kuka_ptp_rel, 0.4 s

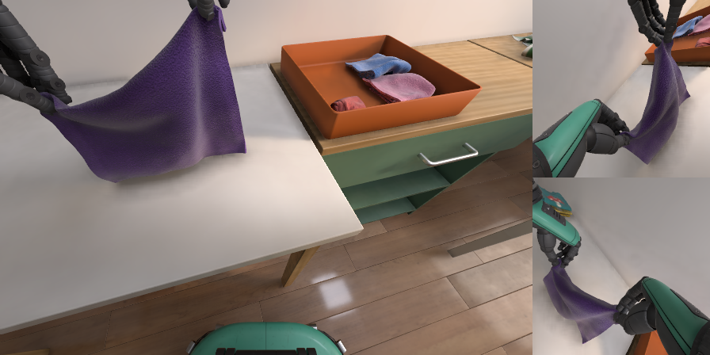R joints 142 28 -80 103 93 -72 43, 504 66 1039, 11 8 -99, 76 63 14, 0, tips 15 40 124, 16 57 125, 4 53 126, -13 48 122, -27 50 109. L joints -8 91 70 139 91 -83 45, 446 248 968, 14 -3 -99, -98 11 -14, 0, tips 15 -39 126, 22 -54 126, 3 -52 126, -12 -47 122, -28 -49 110. Torso joints 81. Base. Head 0 32. Camera 245 0 1086, 59 0 -80, 0 -100 0

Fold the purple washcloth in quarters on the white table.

R: PTP_REL {A1 -3.04, A2 -0.13, A3 -1.92, A4 0.58, A5 -3.48, A6 2.63, A7 0.29}
L: PTP_REL {A1 -2.13, A2 -1.80, A3 -2.95, A4 0.91, A5 -4.58, A6 3.18, A7 -0.59}
